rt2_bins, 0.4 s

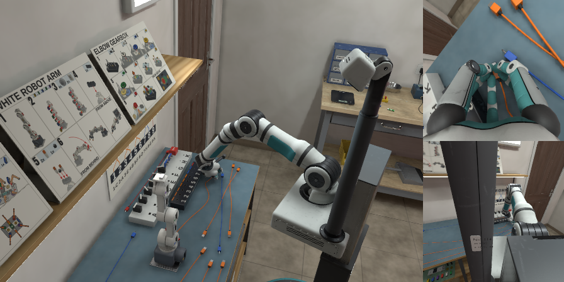R 684 -216 28, 11 -67 -73, -12 72 -68, 13, tips 0 -12 146, 11 -4 144, 12 10 146, -12 9 145, -13 -5 145. Base. Camera -169 1238 1289, 44 -72 -53, -84 -55 5

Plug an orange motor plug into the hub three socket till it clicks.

0 128 128 154 128 128 128 255 128 130 127 126 129 126 126 126 127 130 126 127 131 129 127 128 128 128
